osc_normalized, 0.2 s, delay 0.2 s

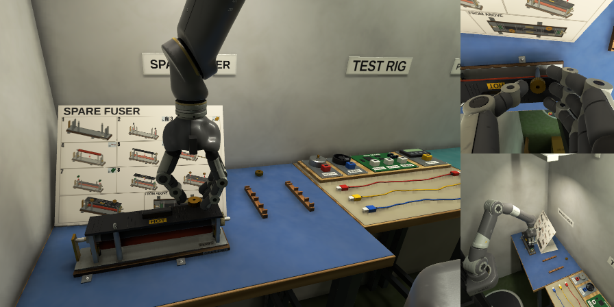R 544 296 123, 0 0 -100, -8 -100 0, 34, tips 0 -27 176, 30 23 177, 0 30 178, -30 23 177. Camera 31 351 440, 89 -23 -39, -24 -97 3

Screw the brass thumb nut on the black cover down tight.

[-0.001, -0.002, 0.002, -0.002, -0.002, 0.706, 0.55, 0.000, 0.000, 0.000, 0.000, 0.000, 0.000, 0.000, 0.000, 0.000, 0.000, 0.007, -0.001]
